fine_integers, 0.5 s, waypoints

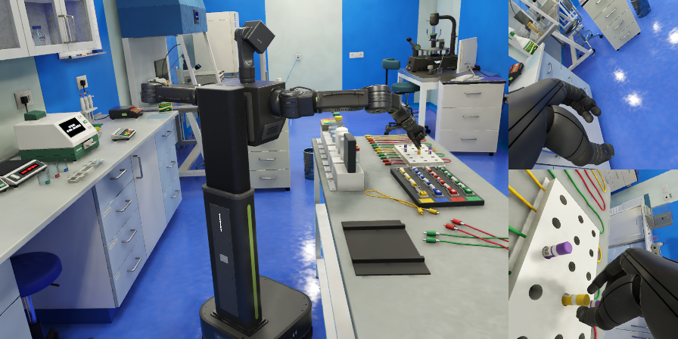R 616 -486 60, 7 -42 -91, 99 16 0, 10, tips 12 24 105, 13 55 106, 5 37 62, -8 33 55, -18 33 50. L 281 532 135, 0 0 -100, -67 -74 0, 36, tips 13 -15 105, 20 -64 105, 6 -64 105, -8 -34 55, -18 -33 50. Base. Camera -1220 -1184 614, 69 64 -32, 66 -75 -6
61580,-48621,5982,17996,21234,-3997,960,1239,2383,10453,1262,5548,10552,478,3658,6205,-826,3343,5530,-1832,3295,4976,28107,53214,13458,-29262,11354,88,3591,1284,-1506,10472,1996,-6363,10548,568,-6350,10521,-815,-3432,5491,-1828,-3306,4969,0,0,0

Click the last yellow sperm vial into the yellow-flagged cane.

61554,-48627,5173,17996,21227,-3996,475,1302,2665,10429,1296,5021,10542,578,3660,6208,-827,3404,5562,-1803,3242,4912,28106,53211,13455,-29261,11355,65,3589,1265,-1513,10490,1999,-6359,10550,566,-6436,10546,-815,-3433,5503,-1815,-3306,4973,-13,-10,-1
